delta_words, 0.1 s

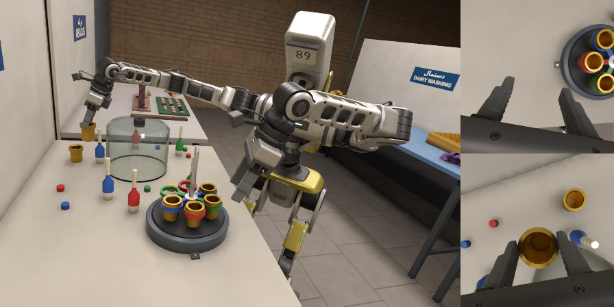R -454 370 973, -34 94 -8, -21 0 98, 51. L 63 294 526, -34 94 -1, -3 0 100, 60. Base. Camera 571, 6 39 92, 99 -16 0

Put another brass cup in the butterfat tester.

R right 39 up 13 near 38 ccw 4 close 10 L right 0 B500500500
